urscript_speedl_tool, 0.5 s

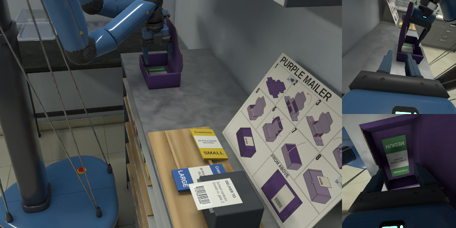R -27 551 1228, 11 99 3, 96 -12 24, 83. L -13 513 1442, 25 26 -93, -97 2 -26, 36. Base. Camera 637, 2 55 84, 100 -4 0

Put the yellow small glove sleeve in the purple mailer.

speedl(in_tool([-0.216, -0.028, -0.044, -0.09, 0.02, -0.01]), a=5) # right
rq_move(17) # right
speedl(in_tool([0.000, 0.000, 0.000, 0.00, 0.00, 0.00]), a=5) # left
rq_move(157) # left
set_base([0.000, 0.000, 0.000])
